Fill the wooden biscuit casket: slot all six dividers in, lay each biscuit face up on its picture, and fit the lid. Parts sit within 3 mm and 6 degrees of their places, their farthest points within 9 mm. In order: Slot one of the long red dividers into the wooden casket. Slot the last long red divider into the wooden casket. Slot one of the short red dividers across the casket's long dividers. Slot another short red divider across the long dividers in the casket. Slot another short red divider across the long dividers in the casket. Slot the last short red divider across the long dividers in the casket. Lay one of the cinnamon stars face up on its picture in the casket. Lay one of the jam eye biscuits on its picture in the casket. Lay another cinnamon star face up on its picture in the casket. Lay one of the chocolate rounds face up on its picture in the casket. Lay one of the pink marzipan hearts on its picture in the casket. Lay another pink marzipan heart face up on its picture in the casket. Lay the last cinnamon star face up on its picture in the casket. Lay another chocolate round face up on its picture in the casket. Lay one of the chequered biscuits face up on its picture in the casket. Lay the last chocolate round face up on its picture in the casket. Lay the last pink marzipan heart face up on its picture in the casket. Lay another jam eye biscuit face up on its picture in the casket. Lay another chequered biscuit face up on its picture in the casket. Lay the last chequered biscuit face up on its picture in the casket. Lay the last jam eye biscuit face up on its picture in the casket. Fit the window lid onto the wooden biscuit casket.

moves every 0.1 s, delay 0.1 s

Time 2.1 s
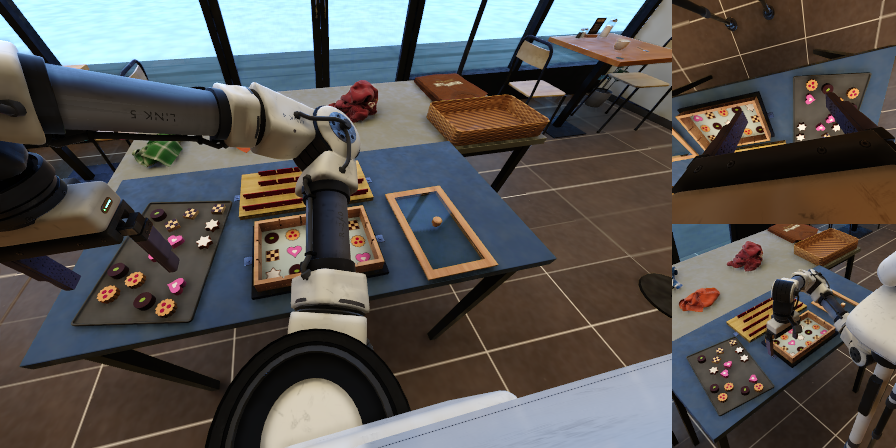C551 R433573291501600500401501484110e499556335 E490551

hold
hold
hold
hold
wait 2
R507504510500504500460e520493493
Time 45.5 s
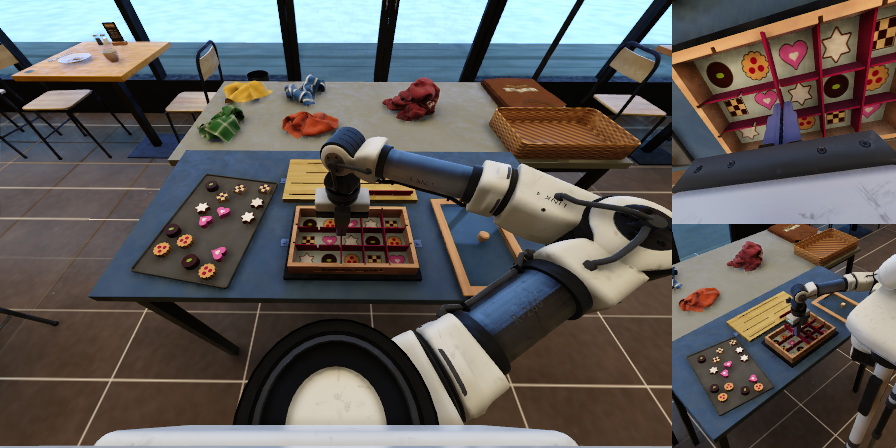C552 R503622337500600500600500497002e577560287 E500552

R500502500500501499500
R500502500500504499500
R500503500500502500500
R500503500500499500500
R500503500
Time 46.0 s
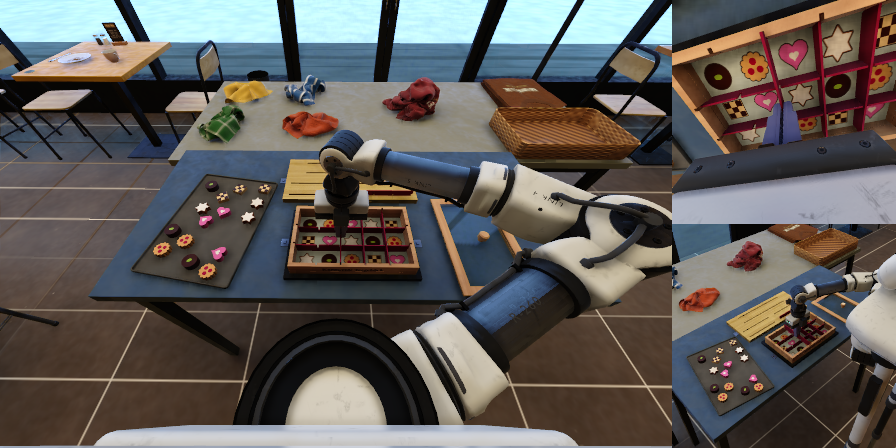C552 R503623337501600499600499496002e577560288 E500552

hold
hold
hold
R500507500
R500513500
R500515500
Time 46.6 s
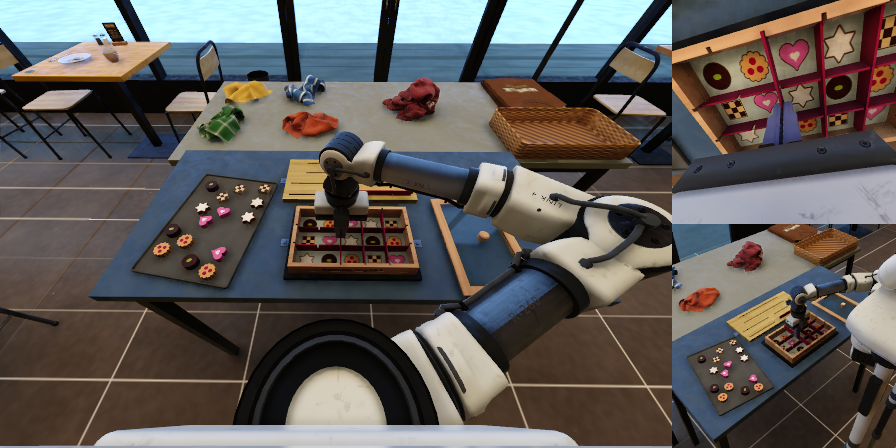C552 R503625337501600499600499497002e577562288 E500552

R500512500
hold
R500504499
hold
hold
R500503499500500500513
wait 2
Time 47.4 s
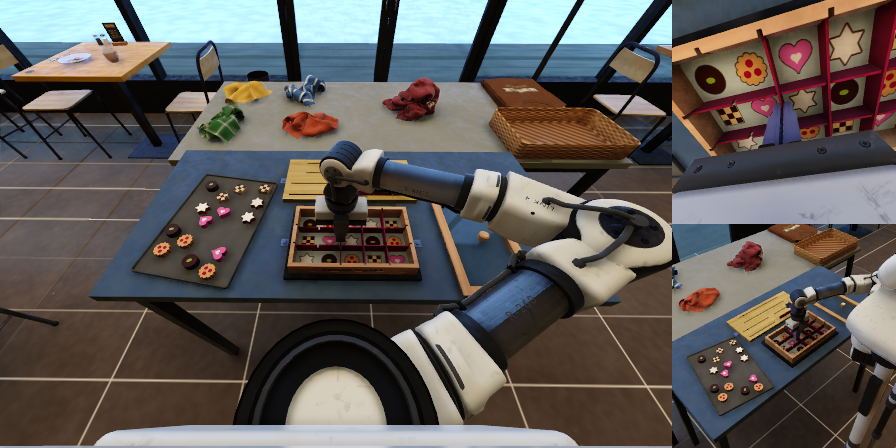C552 R503628337501600500600499497002e577563288 E500552

hold
hold
R501500500
hold
hold
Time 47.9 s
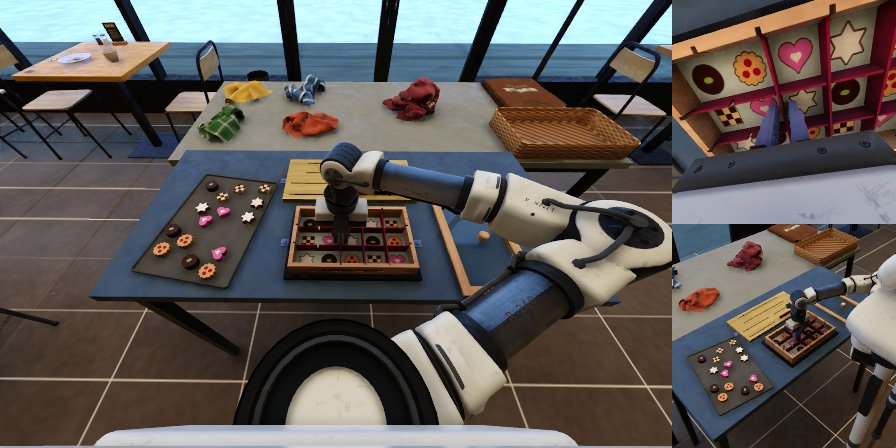C552 R503629337501600500600499497015e577563288 E500552

hold
R500486501
R501473502500502500500
R508466511500512500500
R517469522500524500500
R525480532500533500500e499489497
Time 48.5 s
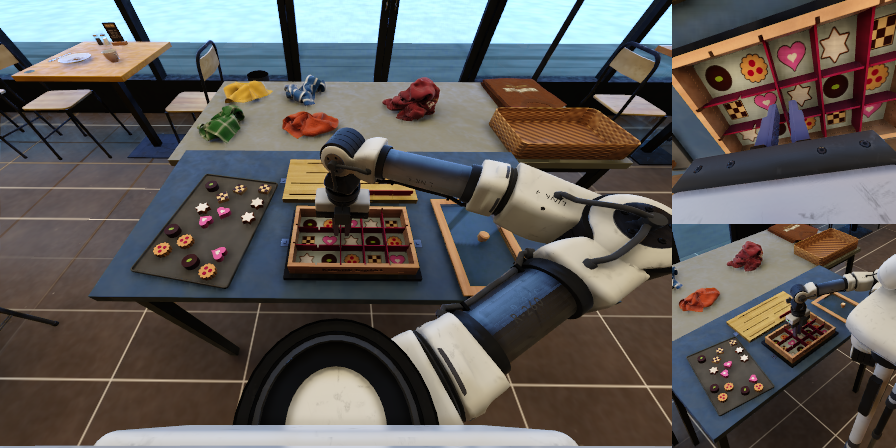C552 R504620338501600500600499491015e577559287 E500552

R528491535500538501500e499494499
R529499537500541500500e498497503
R529501537500541500500
R529503537500541500500
R529502537500541500500
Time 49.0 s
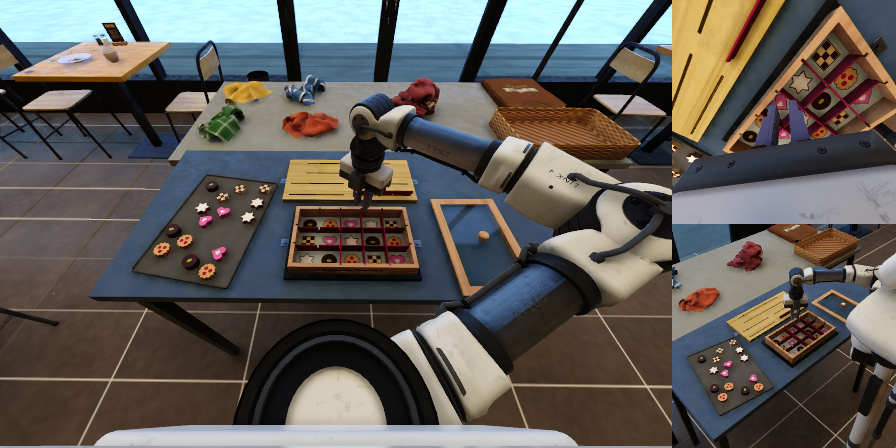C552 R517615355500600499574499433015e576555287 E500552

R529502537500540499500
R528503536501539499500
R525506532501535499500
R520508526500528500500
R512511516500517500500
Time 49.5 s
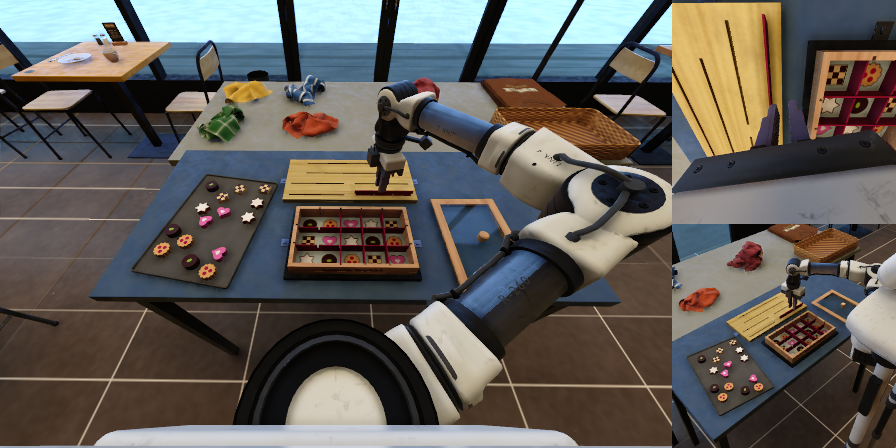C552 R533617374500600499510499400015e572554294 E500552

R506511507501508500500
R502508502
R501503500500501500500
hold
hold
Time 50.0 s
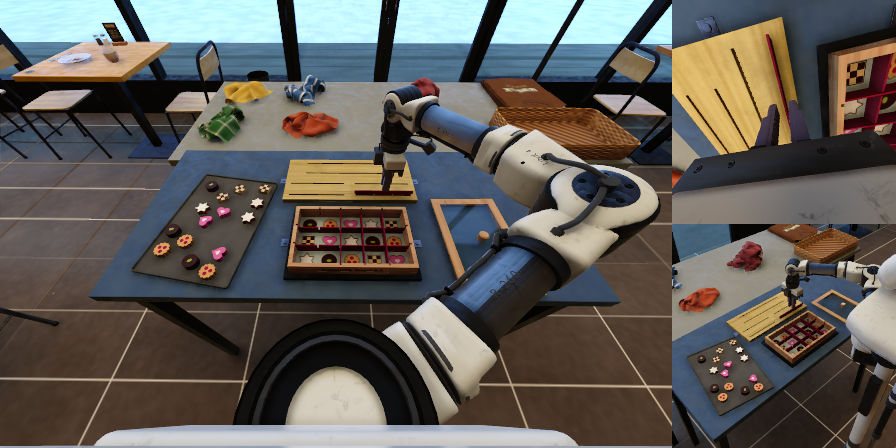C552 R535621377499600499498499400015e572556296 E500552

hold
R500509500
R500517499
R499519499
R500514500
R500507500
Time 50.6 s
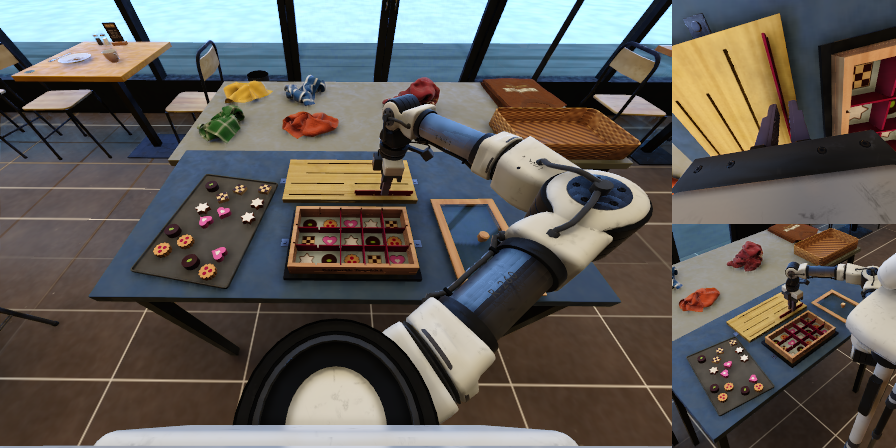C552 R535626377499600499498499400015e572558296 E500552

R500503500
hold
R500500500500500500485
hold
hold
hold
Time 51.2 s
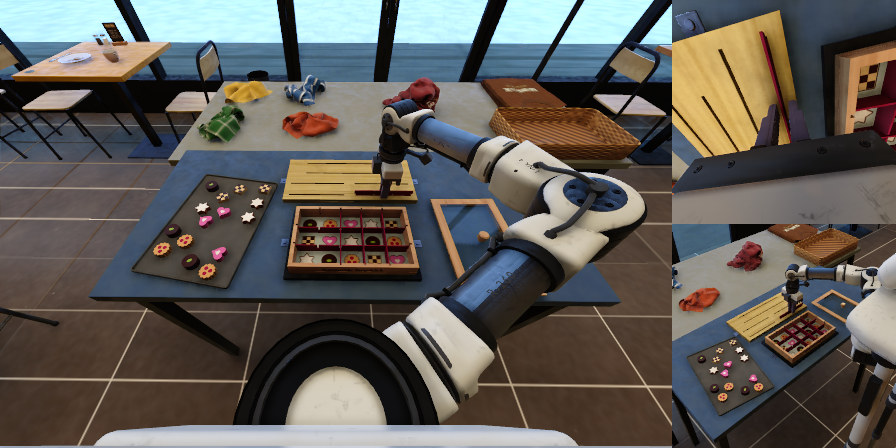C552 R535628377499600499498499400013e572559296 E500552

hold
hold
hold
hold
R500486500
R499473499500499500500
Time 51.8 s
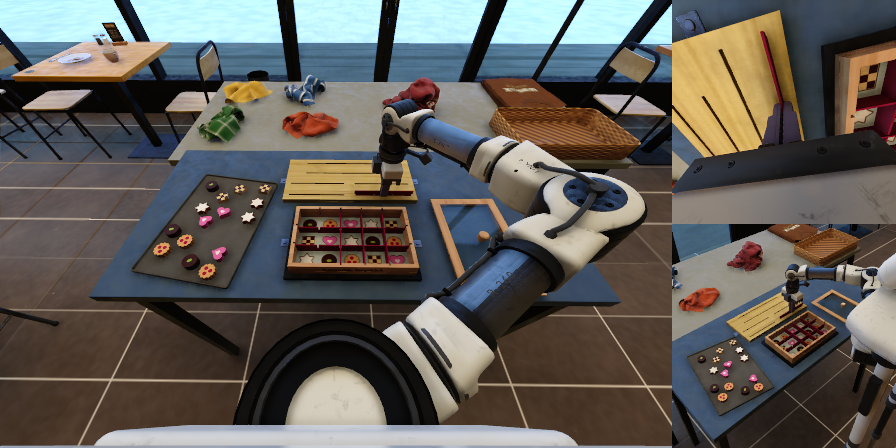C552 R535628377499600499498499400002e572559296 E500552

R492464492500492500500
R482467484500482500500
R470477474500471500500
R461488467500463500500e504498493
R457496462500459500500
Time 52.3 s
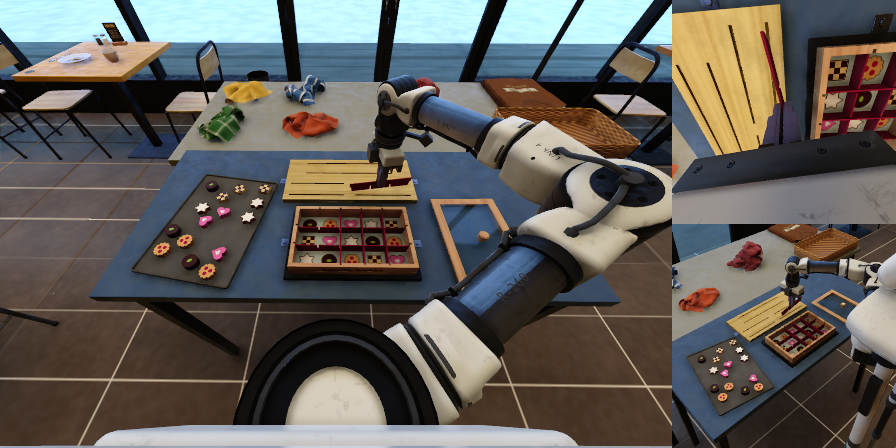C552 R526613369500600499527499404002e572552292 E500552

R457499462499458500500
R456500462499457500500
R456500462499457500500
R456500462500458501500
R458501463499459501500
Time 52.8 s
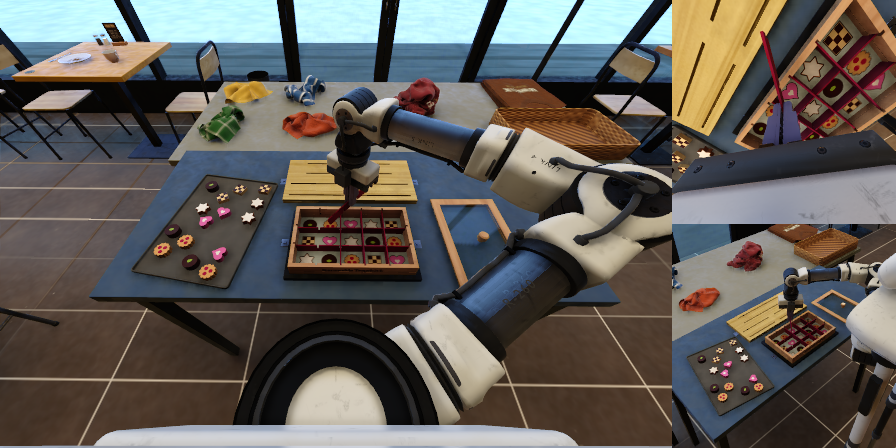C552 R504613351501600499585499447002e572553293 E500552

R462503466499463500500
R468506472499469500500e493509515
R480509482500481501500
R491511491500491501500
R498508498
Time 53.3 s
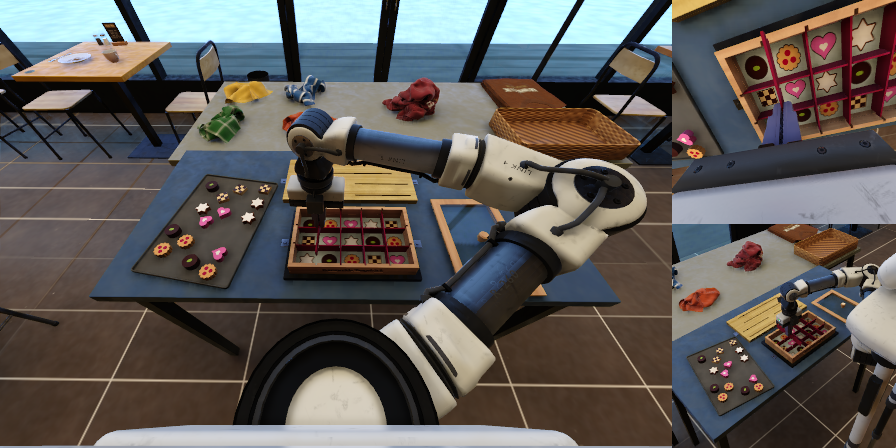C552 R489615338501600499600499495002e570556298 E500552

R499504500
hold
hold
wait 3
R500507500
R500513500500499500500
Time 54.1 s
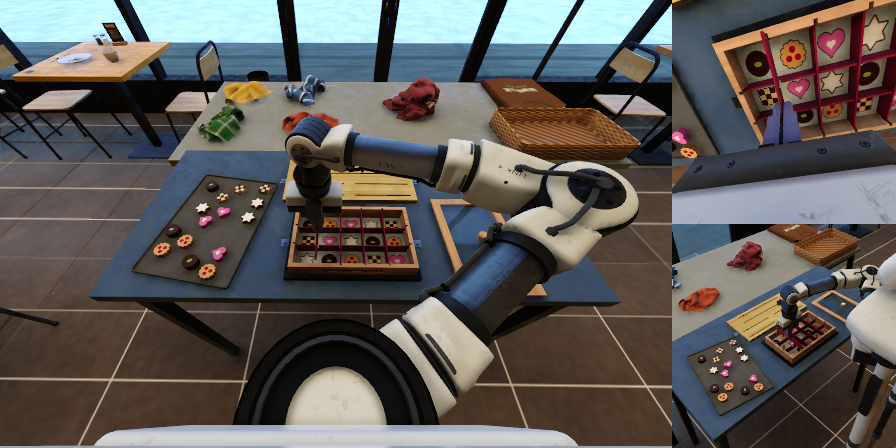C552 R489617337500600499600500497002e570557299 E500552

R500515500
R500512500
R500507500500499500500
R500503500500498500500
R500501500500501500500
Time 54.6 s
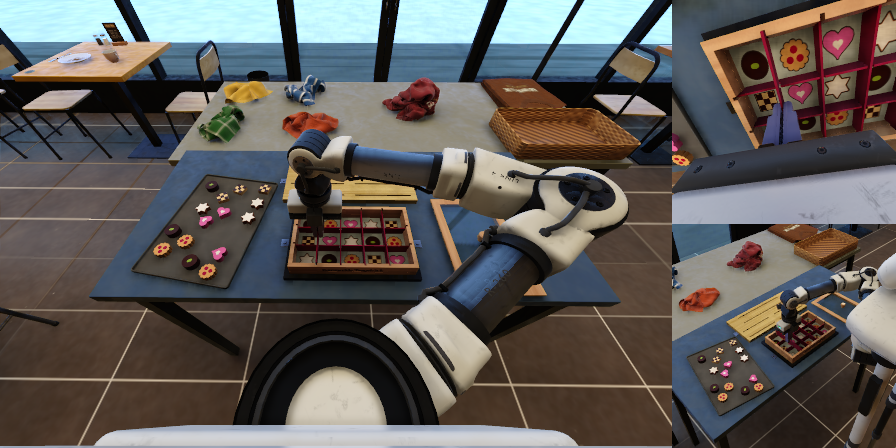C552 R489623337500600499600500498002e570560299 E500552

R501502500500504500500
R501503500500502500500
R500504500500499499500
hold
R500502500
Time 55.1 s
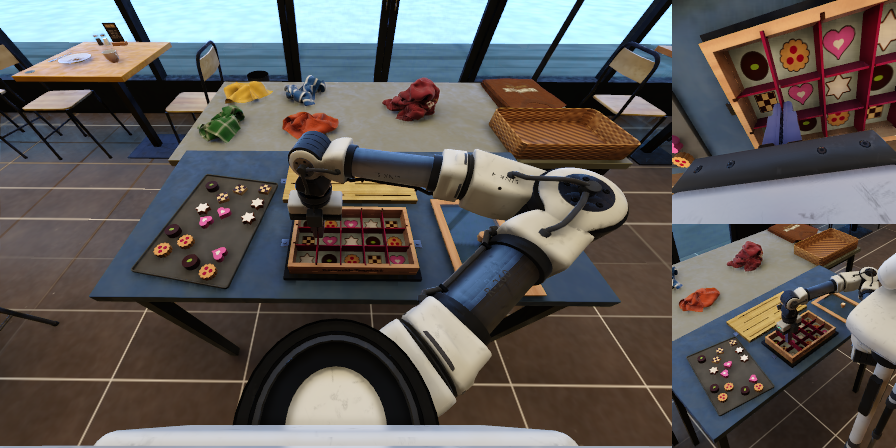C552 R489624337500600500600500497002e570560299 E500552

hold
hold
R500507500
R500513500
R500515500
R500512500
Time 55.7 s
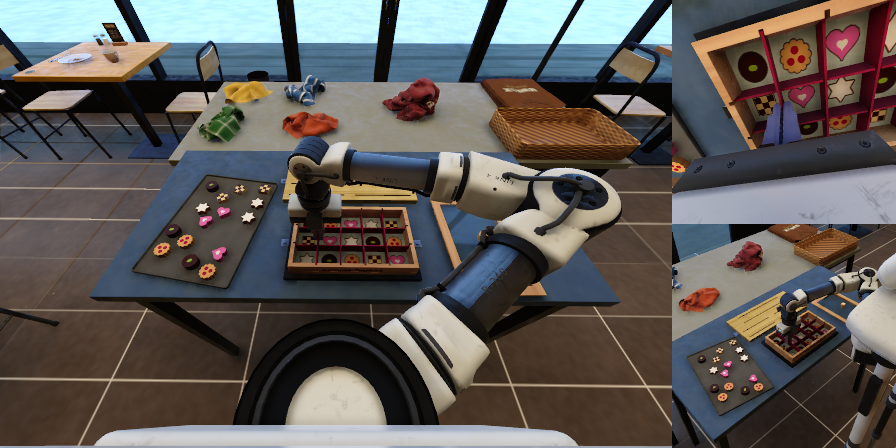C552 R489627337501600500600499497002e570561300 E500552

hold
R500504499
hold
hold
R500504499499500500513
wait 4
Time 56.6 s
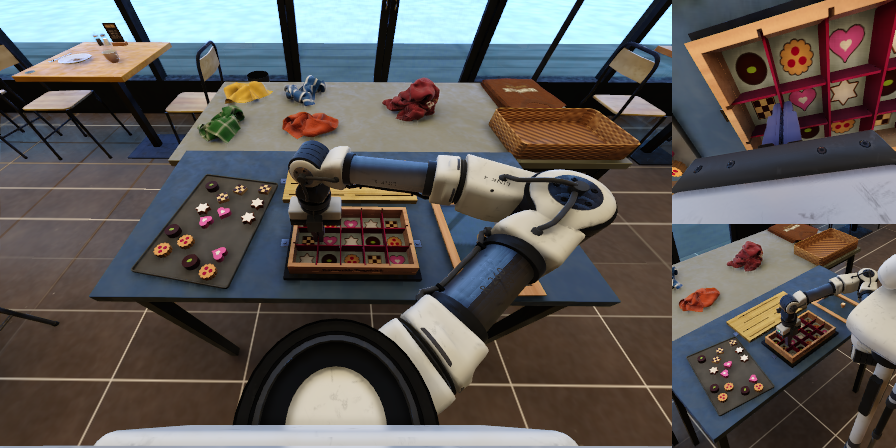C552 R489629337501600499600499497009e570562301 E500552

hold
hold
hold
R500485501
R498471502
R484465506500505500500
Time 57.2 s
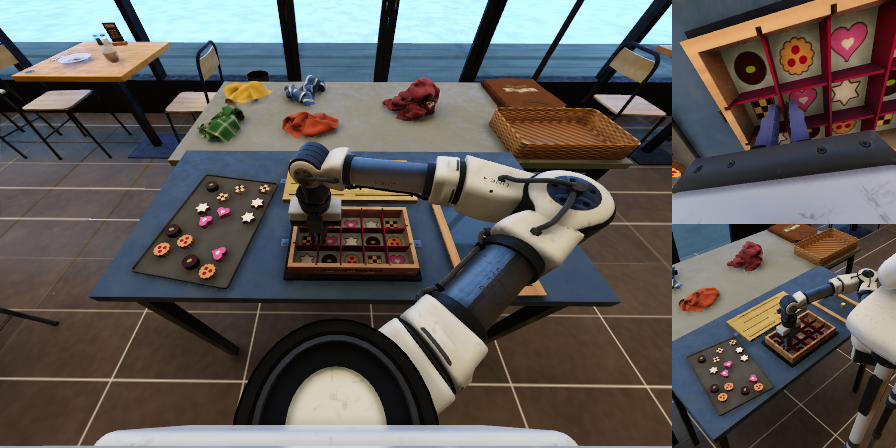C552 R489627337501600499600499497015e570561300 E500552

R467471512500511500528
R452483518500517500500
R445494521500519500500
R442502521500520500500e449496541
R442504521501520500500
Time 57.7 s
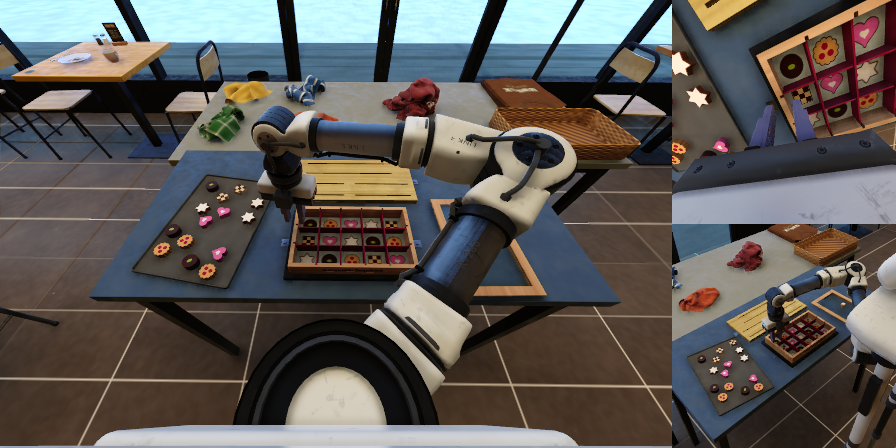C552 R472616344501600499597499477032e555553313 E500552

R443505521501520501500
R445506521501519501500
R453511518500516501500
R464516514500512500500
R480518508501507500500
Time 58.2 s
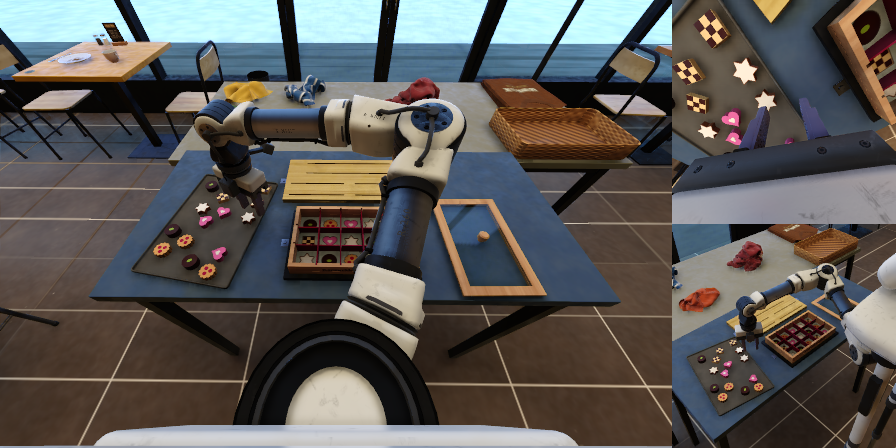C552 R444618354501600499585499447043e530553329 E500552

R492516503
R499509501
R500503500
hold
hold
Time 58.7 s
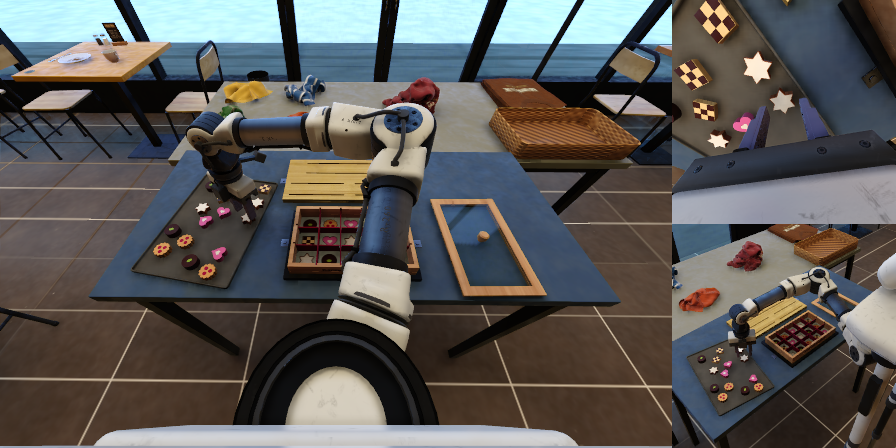C552 R439624357501600499581499442043e524555331 E500552

hold
R500507502
R500513503
R500514502
R500510500
R500505499500501500500
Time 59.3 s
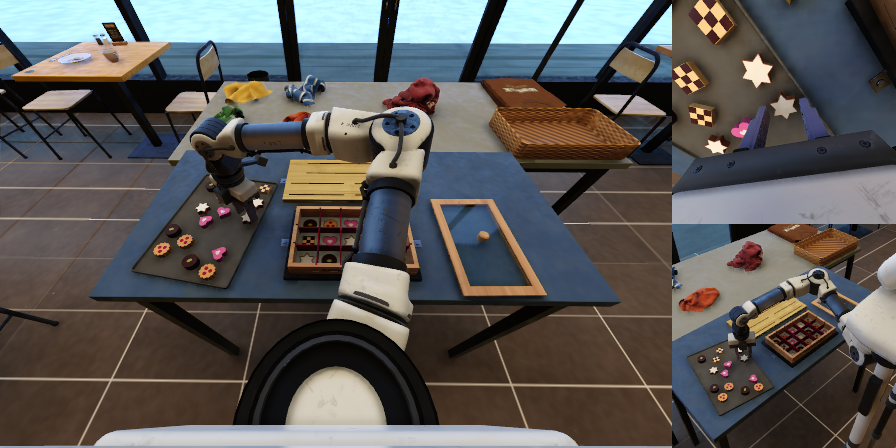C552 R439629357501600499581499442043e524558332 E500552

R500502500
hold
R500500500500500500497
hold
hold
hold
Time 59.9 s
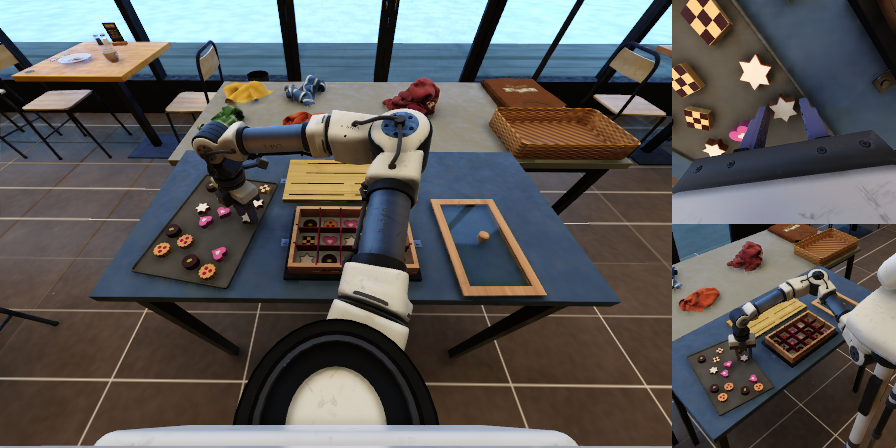C552 R439630357501600499581499441043e524558332 E500552

R500500500500500500497
hold
R500500500500500500497
hold
R500500500500500500497
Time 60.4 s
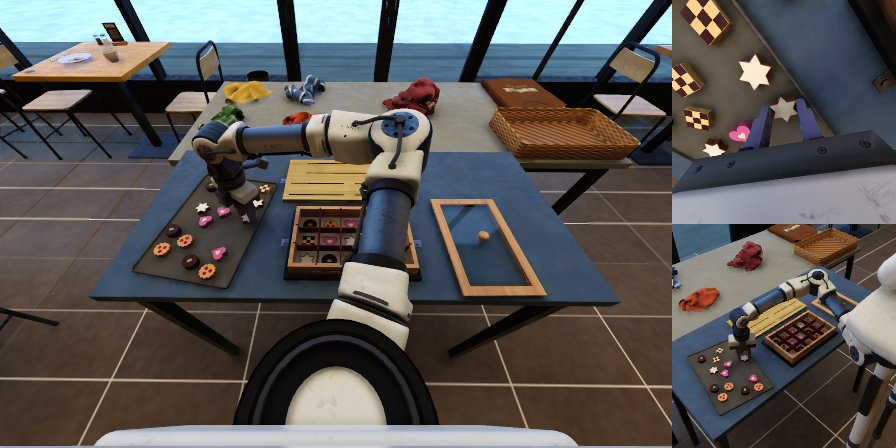C552 R439630357501600499581499441034e524558332 E500552

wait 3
R500487501
R502473500
R512462497
R526463493500502500500
R541473489499503500500
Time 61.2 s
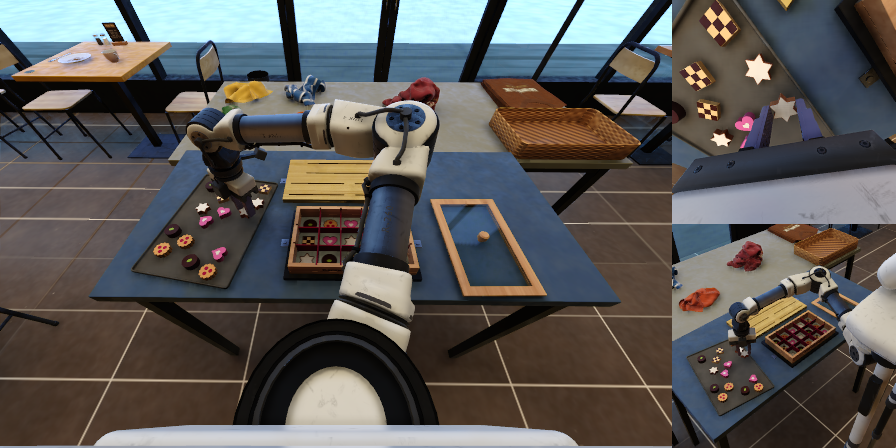C552 R441621357501600500581499441034e526553330 E500552

R551487486499504500500e548494476
R556497485500504500500
R556500484500504500500
R556501484499504500500
R556501484499504500500
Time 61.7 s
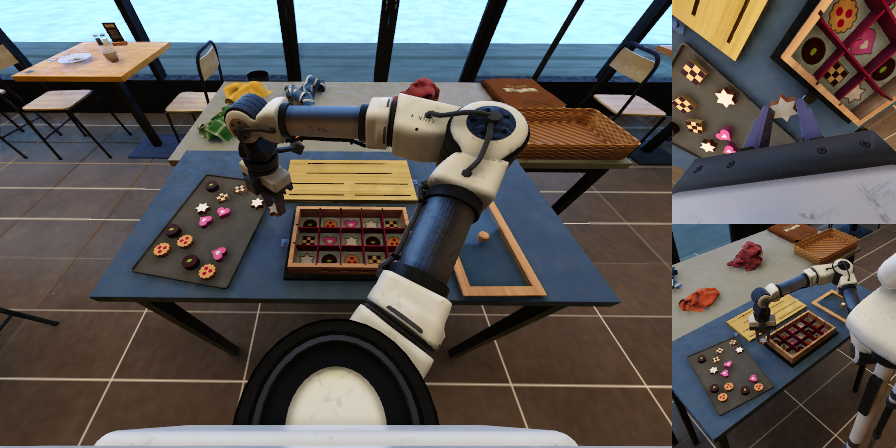C552 R465614350500600500577500436034e548549317 E500552

R557501485499504500500
R556500485500504499500e541504456
R556501484500505499500
R554502485500504499500
R548504487499504500500
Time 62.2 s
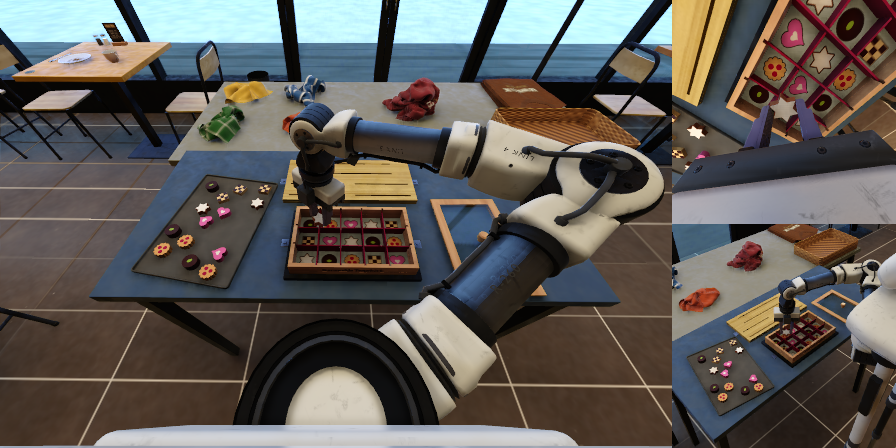C552 R496614340500600500571500430034e573551290 E500552

R539507489
R524511493
R511512497500501499500
R502508500
hold
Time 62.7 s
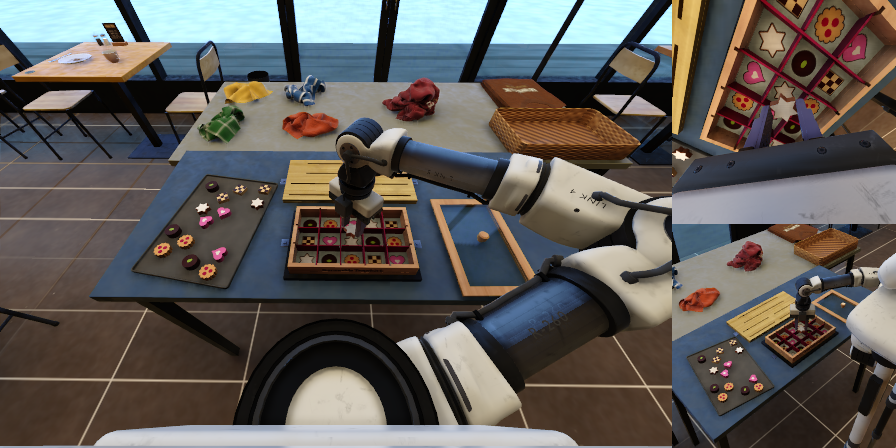C552 R509618336500600499569499428034e579553280 E500552

R500500500
hold
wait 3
R500507500
R500514500
R500517499
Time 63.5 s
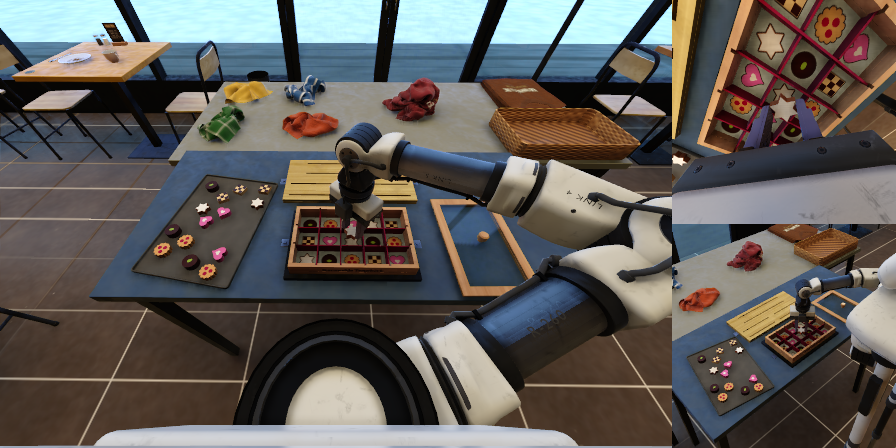C552 R510622336501600499569499427034e579555281 E500552

R500515499
R500513499
R500511500
R500510500
hold
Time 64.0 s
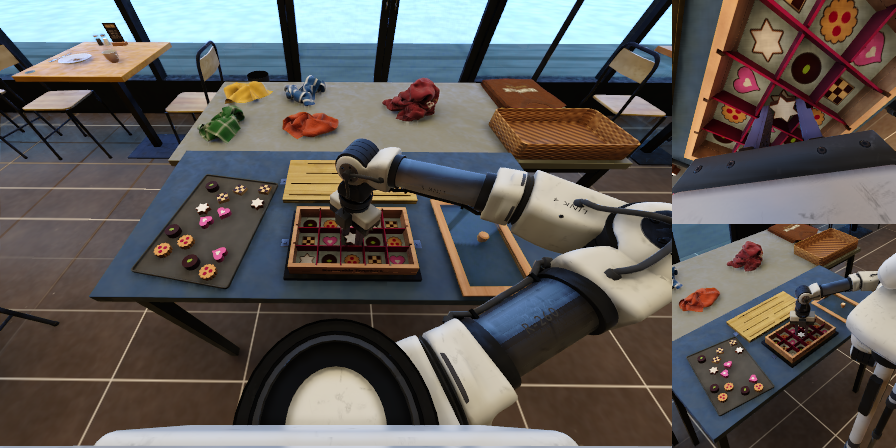C552 R510627336501600499569499427034e579557281 E500552

R500500500
hold
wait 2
R500500500500500500503
hold
hold
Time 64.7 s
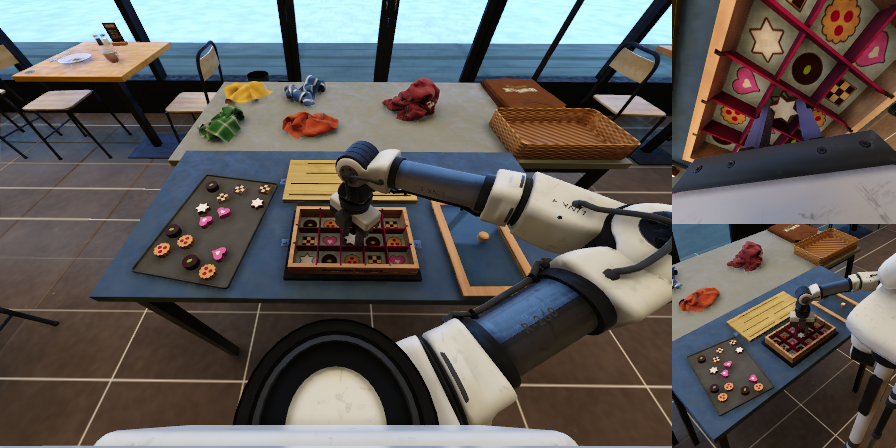C552 R510628336501600499569499427034e579557281 E500552

hold
hold
hold
R500500500500500500497
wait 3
R500500500500500500497
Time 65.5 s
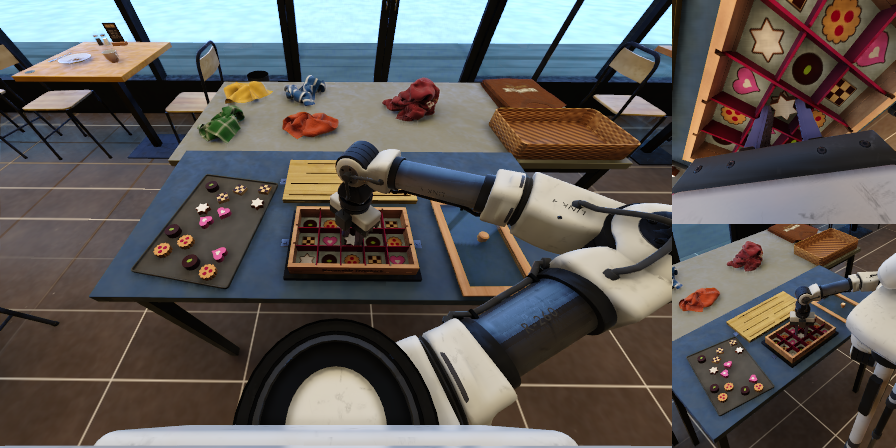C552 R510628336500600499569499427033e579557281 E500552

hold
R500500500500500500497
hold
R500500500500500500497
hold
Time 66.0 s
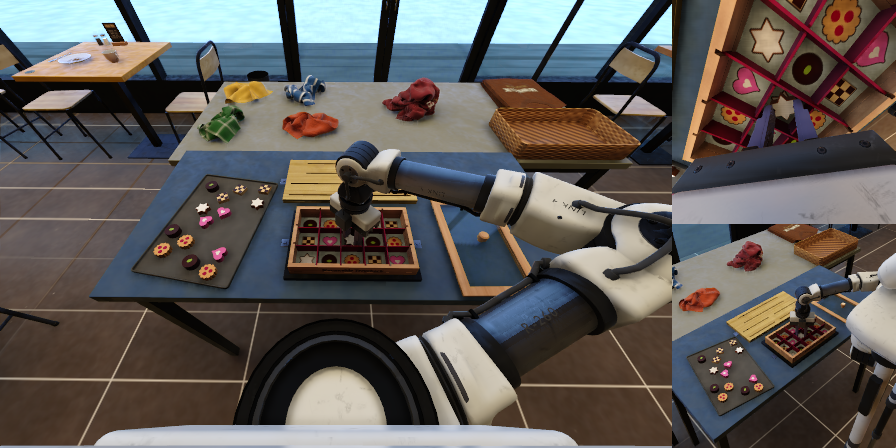C552 R510628336500600499569499427024e579557281 E500552

hold
R500501500
R500502500500504500500
R500502500500511500500
R500502500500516500500e500501500
R500502500500519500500
R500501501500515500500
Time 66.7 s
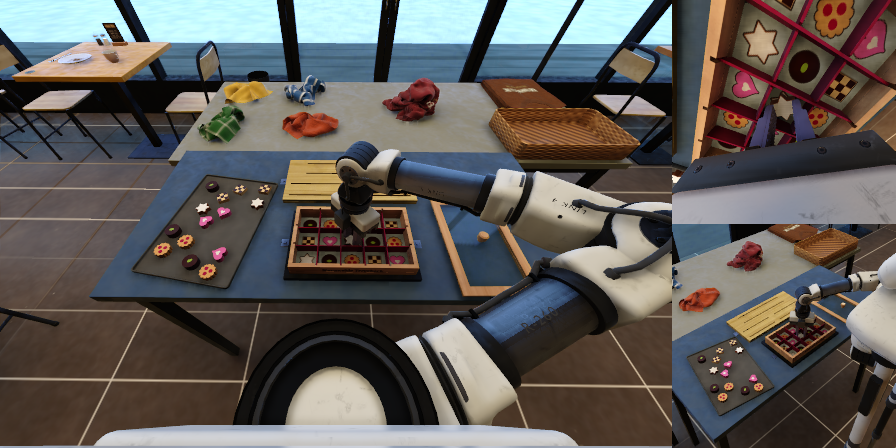C552 R510628336500600499559499419024e579557282 E500552

R500500500500508500500
R500499500
R500498500500501500500
hold
R500499500
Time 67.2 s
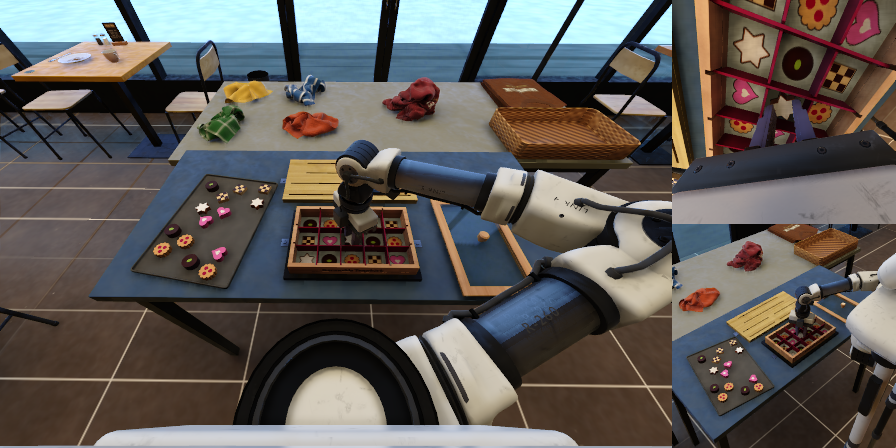C552 R510627336500600499548499412024e579556281 E500552

hold
hold
R500486500
R497473499500499500520
R481468496500495500500
R463474491500490500500
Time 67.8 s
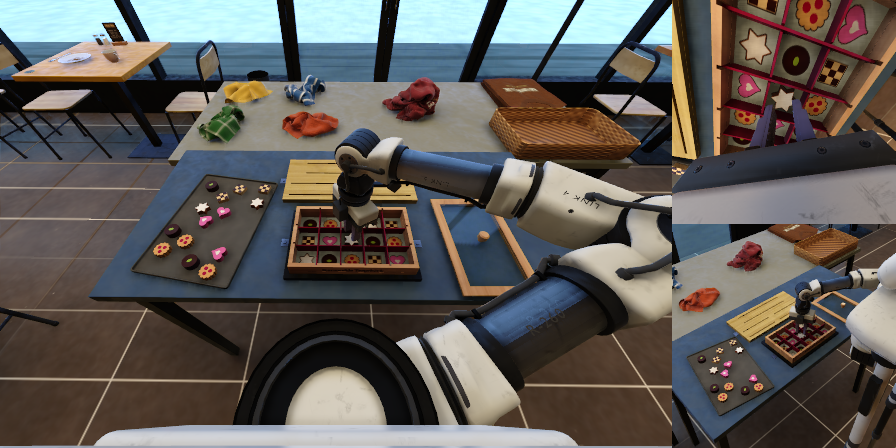C552 R507619336500600499549499413026e578552282 E500552

R449486488500486500500
R444495486500485500500
R442501485499485501500
R442502485499485501500e466498545
R442502485500484500500e461500546
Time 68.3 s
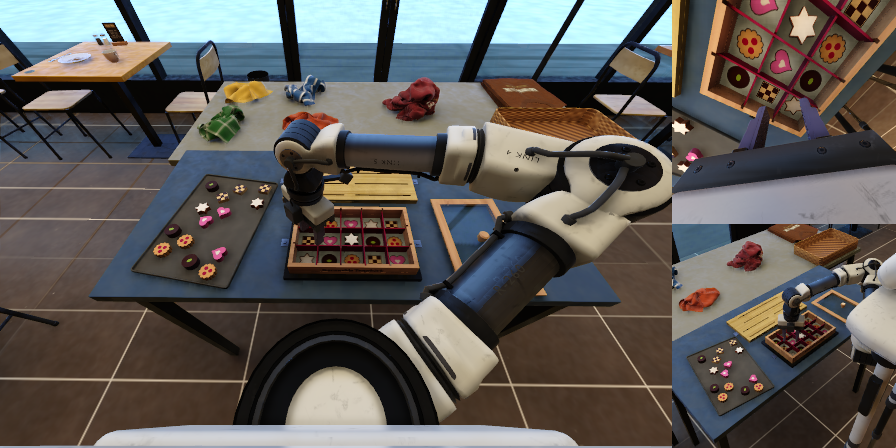C552 R480616329501600499570499428044e564548301 E500552

R442502485500484500500
R442502485500485501500
R442502486500485501500e450509541
R442502486500485501500e447518540
R442503485500485500500e443516536
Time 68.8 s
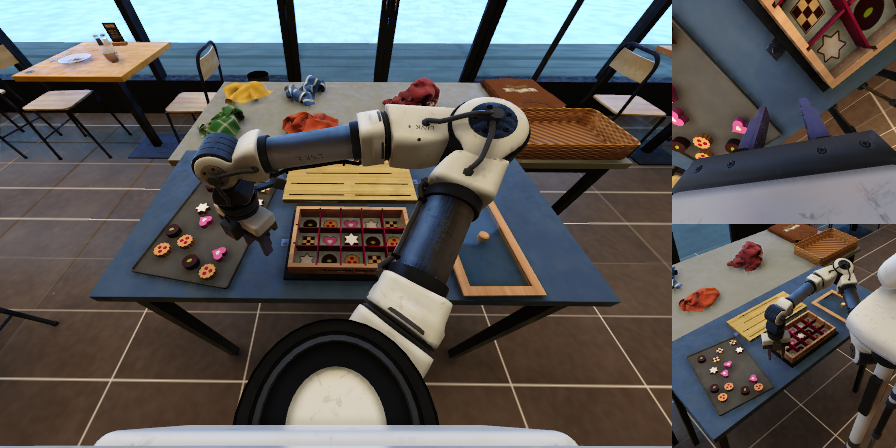C552 R453617323501600499585499447044e545548319 E500552

R444504485500485500500
R446505486500485500500
R455510489500488501500
R466515492500491501500
R481517495500495501500
